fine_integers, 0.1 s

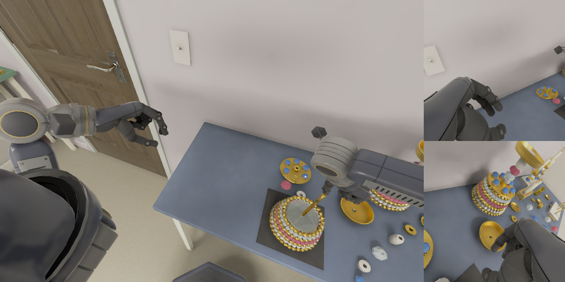R 461 -221 109, 1 0 -100, 39 -92 0, 17, tips 15 25 124, 15 70 125, 7 44 75, -10 41 66, -21 39 59. L 342 262 283, 17 -54 -82, -94 17 -30, 19, tips 15 -30 124, 24 -64 125, 6 -64 125, -10 -40 66, -21 -40 59. Base. Camera 105 28 625, 60 23 -76, 36 -93 0
46058,-22138,10862,30749,6277,127,1671,1492,2492,12433,1542,6955,12537,659,4372,7463,-964,4073,6588,-2106,3904,5944,34171,26215,28255,17177,-22351,8248,1943,1506,-2961,12393,2423,-6383,12533,586,-6423,12497,-970,-4032,6578,-2094,-3955,5913,0,0,0

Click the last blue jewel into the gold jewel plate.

41358,-24770,11086,30953,5350,-31,1660,1509,2529,12431,1537,6926,12533,656,4388,7473,-966,4077,6552,-2108,3859,5980,34158,26238,28256,17180,-22345,8267,1949,1501,-2959,12390,2422,-6416,12540,586,-6428,12495,-972,-4032,6589,-2146,-3952,5846,9,7,1
